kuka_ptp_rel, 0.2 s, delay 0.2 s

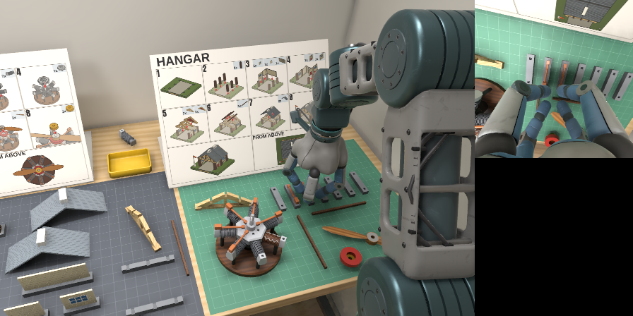R joints 3 -1 29 107 0 44 113, 609 -15 55, 0 0 -100, -40 -92 0, 22, tips 0 -20 157, 21 0 158, 0 20 157, -21 0 158. Torso joints 574. Base. Camera 48 234 688, 72 -11 -68, -10 -99 5

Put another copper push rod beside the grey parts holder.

PTP_REL {A1 2.72, A2 -6.83, A3 -4.22, A4 2.64, A5 -0.12, A6 1.80, A7 -15.15}
GRIP(21.9)
